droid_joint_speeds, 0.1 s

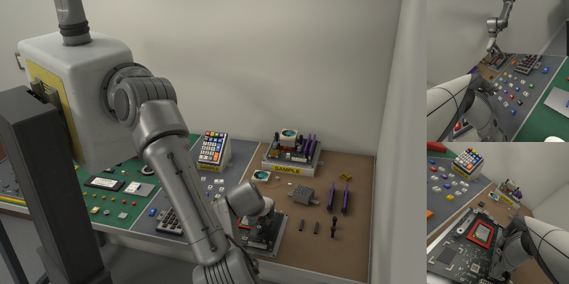R joints -16 55 -43 129 -3 -47 45, 353 -276 35, 2 -1 -100, 94 35 2, 10, tips 17 32 123, 18 69 124, 7 47 80, -11 44 71. L joints 27 72 -65 139 58 -42 -12, 378 192 133, 0 0 -100, -14 99 0, 104, tips 9 10 133, 25 -112 135, 7 -113 135, -11 -113 131. Torso joints 907. Base. Camera -307 -903 880, 54 67 -51, 75 -66 -7

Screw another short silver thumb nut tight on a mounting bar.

[1.31, 0.93, -1.31, -0.15, 1.30, 1.19, -1.48, 0.91, 0.000, 0.000, 0.000, 0.000, 0.000, 0.000, 0.000, 0.000, 0.000, 0.000, 0.000, 0.000, 0.00, 0.00, 0.00, 0.00, 0.00, 0.00, 0.00, 0.00, 0.000, 0.000, 0.000, 0.000, 0.000, 0.000, 0.000, 0.000, 0.000, 0.000, 0.000, 0.000, 0.000, 0.000, 0.000, 0.00]
